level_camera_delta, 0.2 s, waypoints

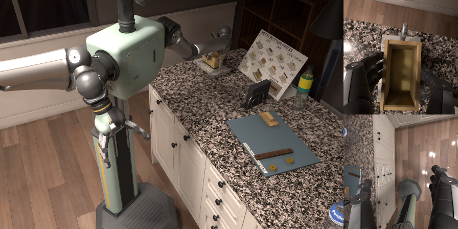R -136 735 730, 39 90 -19, -83 26 -49, 126, tips 0 -75 145, 23 74 147, 0 74 147, -23 74 147. L 285 1082 1976, -23 88 41, 85 -2 52, 69, tips 0 46 145, 23 -41 147, 0 -41 147, -23 -41 147. Base. Camera 1187, 1 63 77, 100 -1 0

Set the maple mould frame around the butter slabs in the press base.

R499500500500500500500i500500500m500500500 L500510500498499501486t500484498i500510499m500509499r500510499 B500500500
